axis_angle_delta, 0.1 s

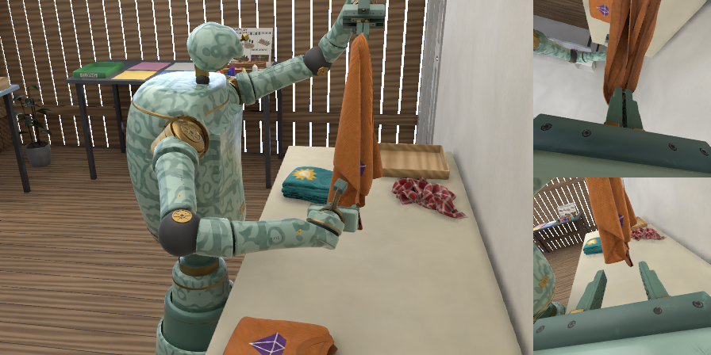R 450 -230 303, 14 96 -23, 99 -14 1, 50. L 480 65 649, 1 -82 -58, 100 2 0, 3. Base. Camera 501 -1459 919, -17 90 -40, 98 17 -3

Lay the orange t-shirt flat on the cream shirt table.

right position: 0.0 0.4 0.5; rotation: -0.30 0.09 -0.95 1.6
left position: 0.3 0.1 0.1; rotation: 0.12 -0.02 0.99 4.0; gripper: 0.0
base: 0.0 0.0 0.0
